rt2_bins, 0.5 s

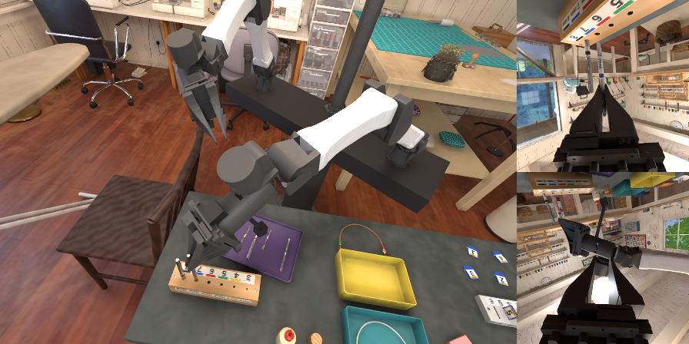R 550 -5 210, 34 92 -19, -87 39 29, 21. L 747 152 121, 88 -13 -46, 14 99 0, 6. Camera 821 329 547, -55 -43 -72, -69 72 9

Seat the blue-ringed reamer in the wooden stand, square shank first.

0 128 128 128 128 128 128 185 127 127 121 129 129 125 255
